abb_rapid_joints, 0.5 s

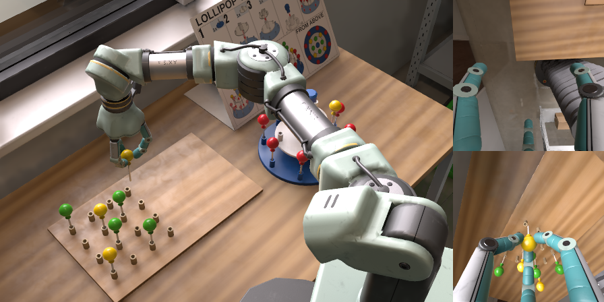R joints 87 52 -89 72 -125 106 13, 565 -422 900, 0 0 -100, -89 46 0, 20, tips 0 -17 146, 16 9 146, -16 10 146. L joints 115 41 -89 113 -108 122 -58, 415 181 1103, 0 0 -100, 0 -100 0, 142, tips 0 82 147, 71 -41 147, -71 -41 147. Torso joints 339. Base. Camera 87 348 1887, 21 -64 -74, -95 -31 0
T_ROB_R: MoveAbsJ [86.7,52.3,-88.7,72.0,-125.2,106.2,13.1], vmax, fine, tool0;
T_ROB_R: g_MoveTo 20.0;
T_ROB_R: Set_thumb [0.0,-16.8,145.8];
T_ROB_R: Set_index [15.7,9.3,146.0];
T_ROB_R: Set_middle [-16.4,9.5,146.0];
T_ROB_L: MoveAbsJ [114.9,41.4,-88.8,113.1,-107.9,122.2,-58.4], vmax, fine, tool0;
T_ROB_L: g_MoveTo 142.1;
T_ROB_L: Set_thumb [0.0,82.0,146.6];
T_ROB_L: Set_index [71.1,-41.0,146.5];
T_ROB_L: Set_middle [-71.1,-41.0,146.5];
Set_torso [338.9];
Set_base [0.0,0.0,0.0];

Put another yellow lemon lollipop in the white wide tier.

T_ROB_R: MoveAbsJ [92.4,71.5,-89.4,90.0,-126.9,113.5,16.7], vmax, fine, tool0;
T_ROB_R: g_MoveTo 5.0;
T_ROB_R: Set_thumb [0.0,-9.3,142.7];
T_ROB_R: Set_index [5.8,3.4,141.2];
T_ROB_R: Set_middle [-6.0,4.0,141.0];
T_ROB_L: MoveAbsJ [114.9,41.4,-88.9,113.0,-108.0,122.1,-58.5], vmax, fine, tool0;
